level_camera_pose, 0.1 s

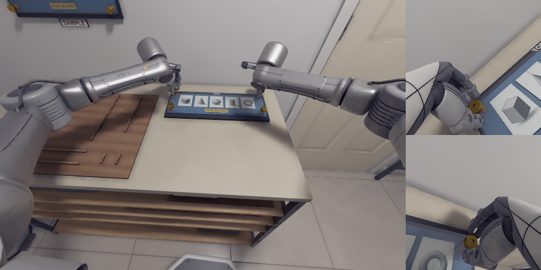R 255 459 665, 1 100 0, 41 -1 91, 30, tips 15 28 134, 25 74 135, 7 73 135, -11 43 71. L -129 460 688, 1 100 -1, -22 -1 -98, 29, tips 15 -28 135, 26 -73 135, 6 -74 135, -11 -44 71. Base. Camera 508, 0 75 66, 100 0 0
R564615416501600500541499591030t500500500i500500500m500500500r500500500 L468615422501600499478499402029t500500500i500500500m500500500r500500500 B500500500

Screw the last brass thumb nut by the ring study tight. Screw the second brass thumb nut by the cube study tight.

R564615416500600500495500600030m500499500r500500501 L468615422500600500524500403029m500501500r500500499
